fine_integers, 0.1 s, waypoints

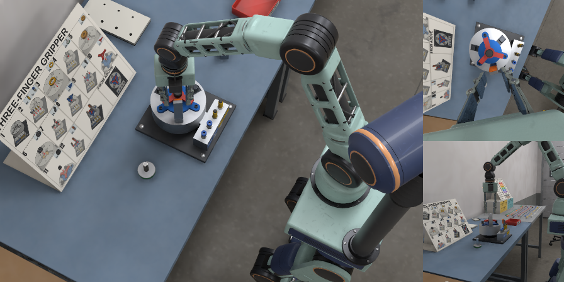R 495 -9 212, 0 0 -100, -86 -51 0, 42. Base. Camera 49 682 1849, 17 -35 -92, -89 -47 1
49475,-855,21201,27277,-15516,38,4234,0,0,0

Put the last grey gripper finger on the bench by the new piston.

49401,-705,17170,27263,-15580,-48,4234,-4,46,0
